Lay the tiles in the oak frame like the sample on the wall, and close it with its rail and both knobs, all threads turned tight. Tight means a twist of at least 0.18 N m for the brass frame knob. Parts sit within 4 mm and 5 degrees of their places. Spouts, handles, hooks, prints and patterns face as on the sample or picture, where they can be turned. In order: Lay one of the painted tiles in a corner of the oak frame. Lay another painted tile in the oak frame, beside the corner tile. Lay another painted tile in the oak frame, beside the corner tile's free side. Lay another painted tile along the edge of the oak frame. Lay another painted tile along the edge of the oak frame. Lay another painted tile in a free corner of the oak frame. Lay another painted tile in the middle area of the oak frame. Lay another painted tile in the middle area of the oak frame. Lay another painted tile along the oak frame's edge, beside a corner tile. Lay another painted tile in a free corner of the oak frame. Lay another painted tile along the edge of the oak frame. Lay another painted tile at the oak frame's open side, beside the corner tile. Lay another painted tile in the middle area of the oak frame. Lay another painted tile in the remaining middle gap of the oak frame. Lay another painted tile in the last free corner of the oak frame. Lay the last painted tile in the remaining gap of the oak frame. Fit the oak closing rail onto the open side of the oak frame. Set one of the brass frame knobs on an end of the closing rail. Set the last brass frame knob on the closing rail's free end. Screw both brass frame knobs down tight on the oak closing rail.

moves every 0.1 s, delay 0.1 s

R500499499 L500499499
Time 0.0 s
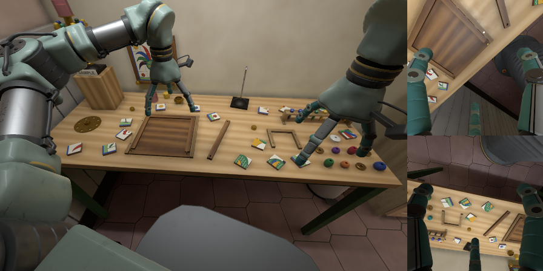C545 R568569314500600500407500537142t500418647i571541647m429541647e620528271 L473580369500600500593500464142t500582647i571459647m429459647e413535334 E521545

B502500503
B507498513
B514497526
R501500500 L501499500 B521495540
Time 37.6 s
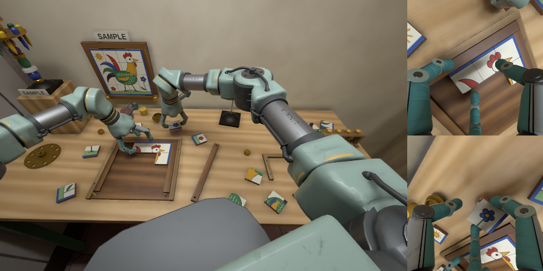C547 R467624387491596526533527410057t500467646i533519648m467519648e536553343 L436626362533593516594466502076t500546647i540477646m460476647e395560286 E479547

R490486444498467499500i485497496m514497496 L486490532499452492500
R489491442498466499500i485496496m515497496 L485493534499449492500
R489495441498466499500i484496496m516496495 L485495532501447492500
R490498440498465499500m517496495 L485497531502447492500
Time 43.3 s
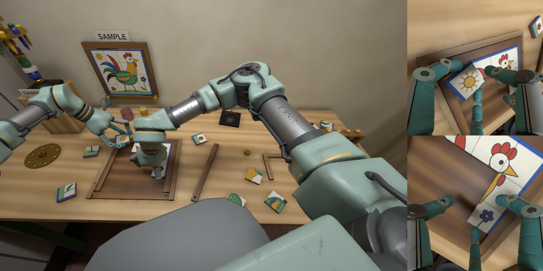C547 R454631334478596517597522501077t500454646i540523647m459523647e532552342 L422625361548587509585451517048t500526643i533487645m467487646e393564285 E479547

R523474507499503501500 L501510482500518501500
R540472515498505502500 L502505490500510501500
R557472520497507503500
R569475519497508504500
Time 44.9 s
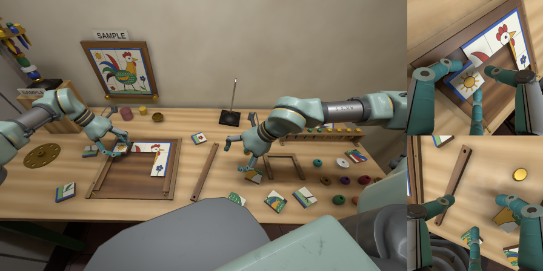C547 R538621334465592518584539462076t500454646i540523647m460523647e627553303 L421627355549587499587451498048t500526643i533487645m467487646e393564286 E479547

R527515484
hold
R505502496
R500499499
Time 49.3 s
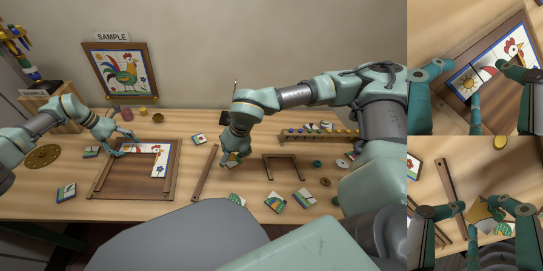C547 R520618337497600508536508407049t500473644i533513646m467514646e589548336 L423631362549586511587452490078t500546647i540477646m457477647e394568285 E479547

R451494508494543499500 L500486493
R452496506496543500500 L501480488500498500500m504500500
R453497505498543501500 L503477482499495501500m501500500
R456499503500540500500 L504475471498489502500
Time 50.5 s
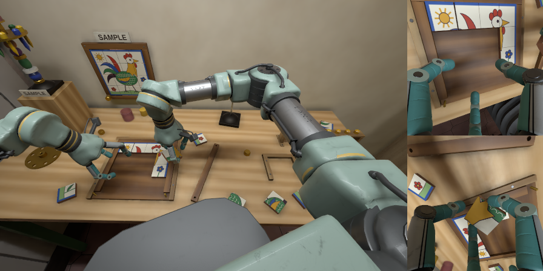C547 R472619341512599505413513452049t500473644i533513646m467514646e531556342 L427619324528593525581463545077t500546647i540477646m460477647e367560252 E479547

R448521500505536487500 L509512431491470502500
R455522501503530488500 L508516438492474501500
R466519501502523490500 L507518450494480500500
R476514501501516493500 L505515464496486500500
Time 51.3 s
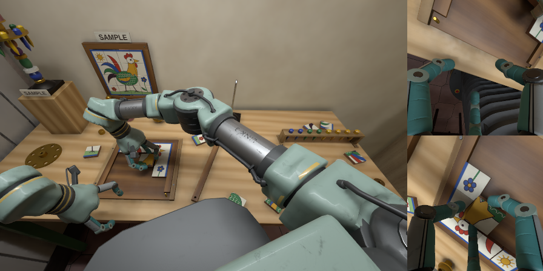C547 R451630341535594499406535502049t500473644i533513646m467514646e498561327 L430627294516596523554472579077t500546647i540477646m460477647e364565242 E479547

hold
L501498499
hold
R502498499
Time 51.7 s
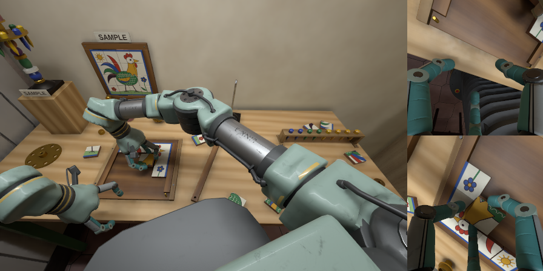C547 R450630341535594499406535502049t500473644i533513646m467514646e498561327 L430627294516596523554472579077t500546647i540477646m460477647e364565241 E479547

R503498499
hold
hold
hold
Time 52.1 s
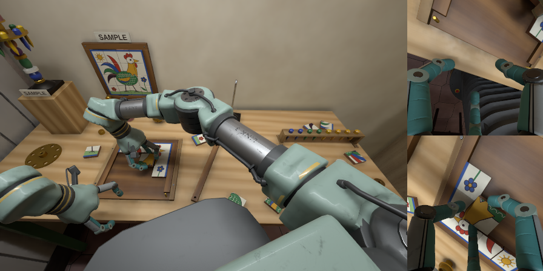C547 R451630341535594499406535502049t500473644i533513646m467514646e498561327 L430626294516596523555472579077t500546647i540477646m460477647e363565241 E479547

R500503499
R499507498501501501500t500497500i489500497m512499497
R499511498t500499500i487498497m514498497
R500511499i486498497
R501509500i486498496m514497496
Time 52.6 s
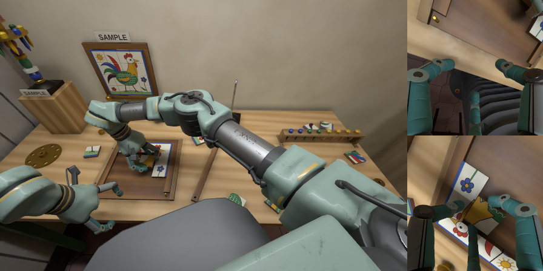C547 R450633341534594499406534503050t500472644i533513646m467514646e498564327 L430627294516596523555472579077t500546647i540477646m460477647e364565241 E479547

R503507499
R503505499
Rt500501500
hold
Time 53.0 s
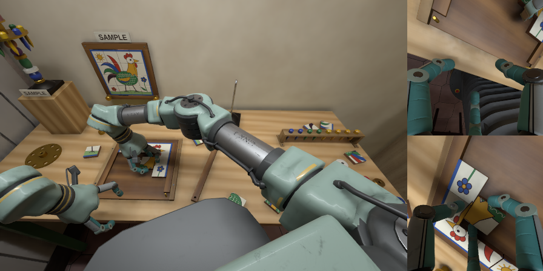C547 R450636341534594499406534503050t500472644i533513645m467513646e498565327 L430627294516596523555472579077t500546647i540477646m460477647e364565241 E479547

R502499499
hold
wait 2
R502497499i487497497m513496497
R502496499t500495501i492499498m508499498
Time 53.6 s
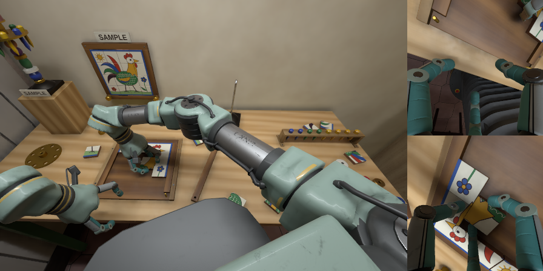C547 R451636341534594499406534503049t500473644i533513645m467513646e498565327 L430627294516596523555472579077t500546647i540477646m460477647e364565241 E479547

R502494499t500487502i501505500m499504500
R502492499502500500500t500482503i508508501m493508501
R501491498507500500500t500485502i509509501m492509501
R499492497511500500500i507509501m493509501
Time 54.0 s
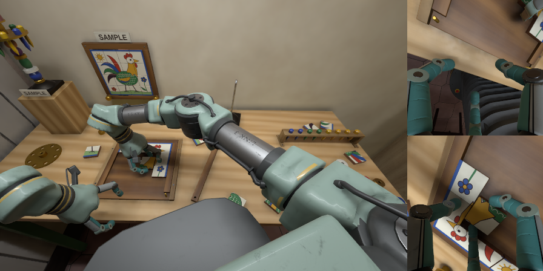C547 R451634341534594500406534504065t500459646i536518646m463518646e499564327 L430627294516596523555472579077t500546647i540477646m460477647e364565241 E479547

R498494497512500500500i503505500m497505500
R498495501511500500500i500502500m500502500
R501496508507500500500
R504497515
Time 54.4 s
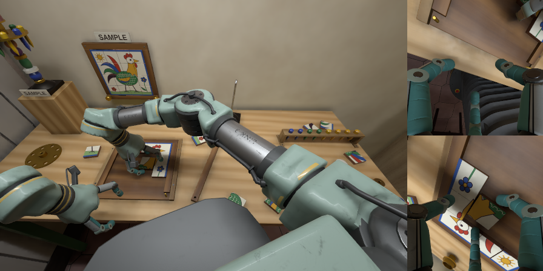C547 R450633342534593513406533508078t500454647i541524646m459524647e498562327 L430627294516596523555472579077t500546647i540477646m460477647e364565241 E479547

R506498518
R506499517
R504499512
R503499507 L502498500
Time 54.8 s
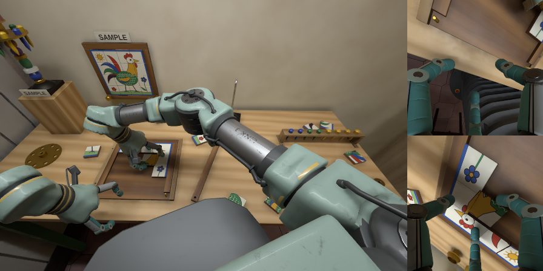C547 R451632347534593514406533509078t500454647i541524646m459524647e499562328 L430627294516596523555472579077t500546647i540477646m460477647e364565241 E479547

R502498503i499499500 L507496500498500501500
R501497500 L514493501497500502500
R502492498i497499500 L525488503495500504500
R503487496i496499500 L534485505493500505500
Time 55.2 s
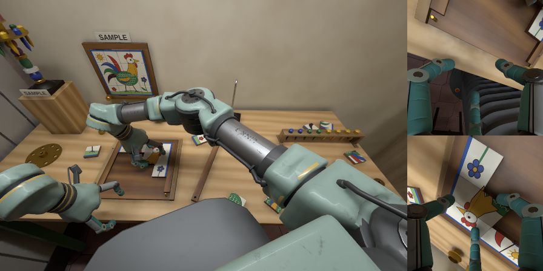C547 R451632349534593514406533509079t500454647i543524647m459524647e499562328 L433625295515597521555474580077t500546647i540477646m460477647e366564248 E479547

R509481499500499500500 L543482506492500506500
R518479505500497499500i499500500 L549482507491500506500
R536478516499492499500 L553483507491500506500
R553479525498488498500i501500500 L555486507491500506500
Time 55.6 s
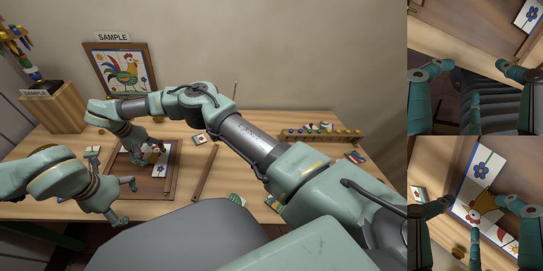C547 R454626349534593515406534507076t500454647i539523647m459524647e504557332 L446620297508599512556486581077t500546647i540477646m460477647e378560270 E479547

R566480532498484498500 L556490507492500505500
R572481533498482497500 L557494506493500505500
R574483532498481496500 L556496506495500503500
R574485530497480496500 L556497505497500503500
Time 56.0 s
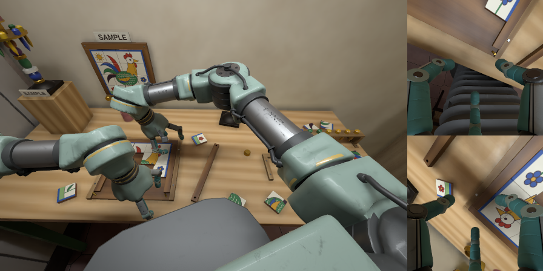C547 R475620360533592519407536488077t500454647i540523647m459524647e527549341 L465617299502600502557497582077t500546647i540477646m460477647e397558289 E479547

R574488528497479495500 L555497506
R575491526498478495500 L555498506
R576492525499478495500 L555500506501500499500
R576494523499478495500 L555501505502500498500
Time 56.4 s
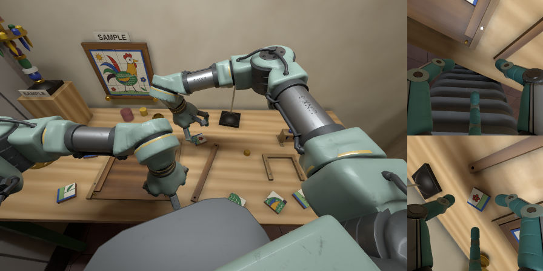C547 R501616370532591525415540465077t500454647i540523647m459524647e552543344 L483617301500600500557500582077t500546647i540477646m460477647e416558299 E479547

R576494522499478495500 L554502504503500497500
R575495521499478495500 L553503504505500496500
R575496520499479495500 L552506504507500495500
R575496520500479495500 L551509504508500494500
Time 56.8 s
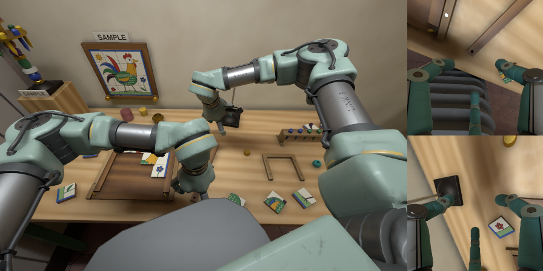C547 R526615378530590532430543444077t500454647i540523647m459524647e576540340 L502618303503600504557495582077t500546647i540477646m460477647e432560304 E479547

R575497519500480495500 L550514503509500494500
R575498518501480496500 L548517503509500493500
R575498517501482496500 L543520502509500494500
R576499517501484497500 L537519502509500494500
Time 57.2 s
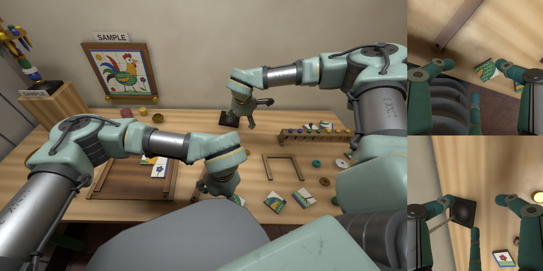C547 R552615385525589539447546429077t500454647i540523647m459524647e599541329 L519623305510599514556483581077t500546647i540477646m460477647e445566304 E479547

R577499517501489497500 L528516501508500495500
R577500516501493498500 L521512500506500496500
R578501515 L511506499503500497500
R578502514 L505502499
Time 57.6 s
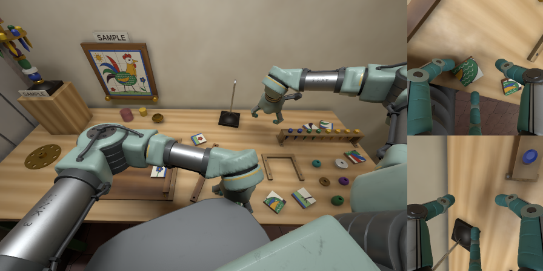C547 R578615391522588543459548423077t500454647i540523647m459524647e615545317 L529629306515596522555474580077t500546647i540477646m460477647e451570304 E479547

R579504512 L500499499
R578505512
R578507510
R578509509
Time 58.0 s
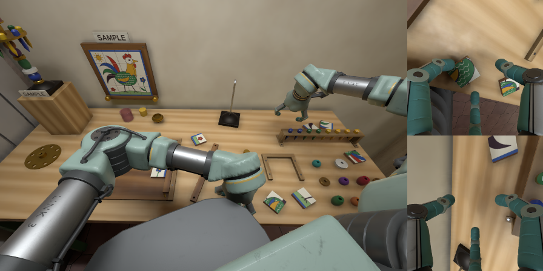C547 R605617396522588543459548422077t500454647i540523647m459524647e623549308 L529629306516596522554473579077t500546647i540477646m460477647e451570304 E479547

R578512506
R577515503
R576518501
R572518500
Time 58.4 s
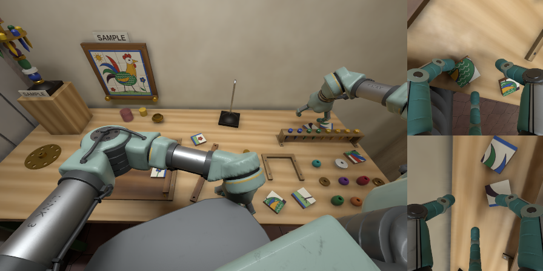C547 R632622398522588543459548422077t500454647i540523647m459524647e625552305 L529629306516596522554473579077t500546647i540477646m460477647e451570304 E479547

R560515500e491507513
R545510499
R526504499
hold
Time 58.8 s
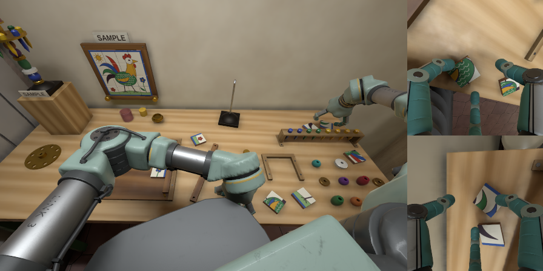C547 R652628399522588543459548423077t500454647i540523647m459524647e622555308 L529629306516596522554473579077t500546647i540477646m460477647e450570304 E479547

hold
hold
hold
R499498498
hold
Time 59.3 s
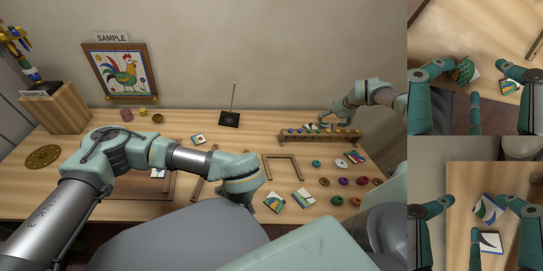C547 R654629399523587543459549423077t500454647i540523647m459524647e622555308 L529629306516596522554473579077t500546647i540477646m460477647e451570304 E479547

L499499500
hold
hold
L500499499
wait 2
L500506499e501508499
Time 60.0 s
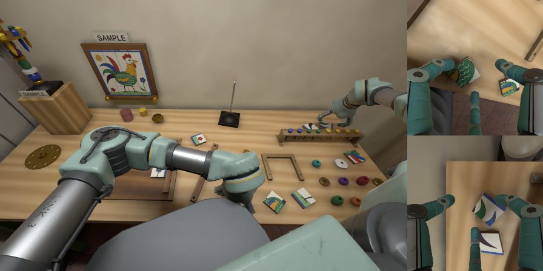C547 R654629399523587543459549423077t500454647i540523647m459524647e622555308 L529629306516596522554473580077t500546647i540477646m460477647e451570304 E479547

L501513500501500500500e501513498
L502518501e502516497
L502517502e504515496
L502513501e503511497
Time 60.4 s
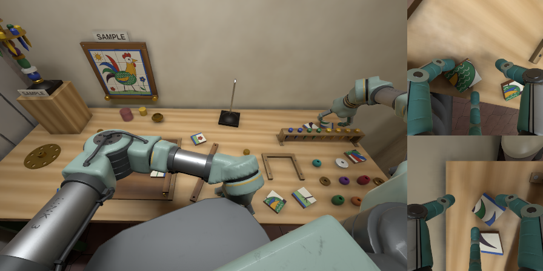C547 R654628399522587543459548423077t500454647i540523647m459524647e622555308 L530634307516596523554472579077t500546647i540477646m460477647e451574303 E479547

L500510500
L500504500
hold
hold
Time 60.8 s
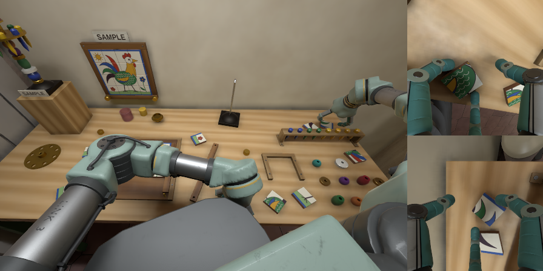C547 R654628399522587543459549423077t500454647i540523647m459524647e622555308 L530637307516596523554472579077t500546647i540477646m460477647e451576302 E479547

L500500499t500496499i496502500m504502500
L499501499t500488499i490506500m510506500
L499502499t500488500i490506500m510506500
Lt500496500i497502500m503502500
Lt500499499i495502499m505502499
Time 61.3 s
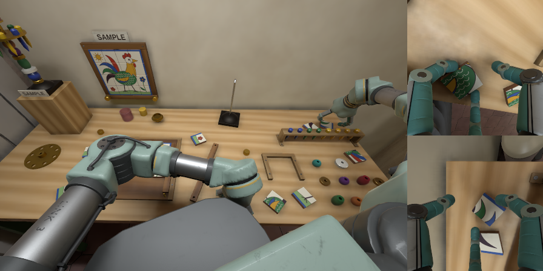C547 R654628399523587543459549423077t500454647i540523647m459524647e622555308 L530637307516596523554473579060t500536646i534481647m466481647e451576302 E479547

L500498499t500496498i490505497m510505497
L499489499500501500500t500490497i485508495m516508495
L495478500501502500500i485507496m515507496
L482464503501507500500
